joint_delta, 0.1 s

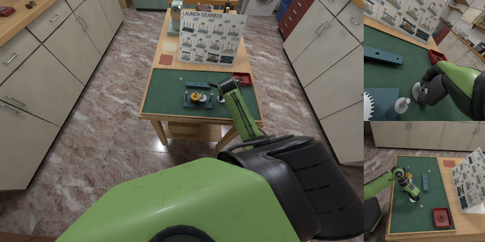R joints 8 29 103 -88 54, 492 -392 35, 0 0 -100, 62 -79 0, 24, tips 15 28 124, 24 66 126, 7 66 125, -10 40 66. Torso joints 685. Base. Camera 111 -18 639, 43 -13 -89, -29 -96 0

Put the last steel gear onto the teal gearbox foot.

R497498492513499491t500504500i500494500m500495500r500500500 B500500500
